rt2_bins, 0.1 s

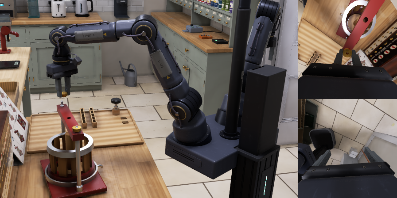R 183 -566 1166, 0 0 -100, 0 -100 0, 110. L 381 552 1175, 0 0 -100, -7 100 0, 27. Base. Camera -883 1291 1704, 68 -64 -36, -68 -73 3

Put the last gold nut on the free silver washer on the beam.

0 128 128 128 128 128 128 0 128 128 128 128 128 128 255 128 128 128
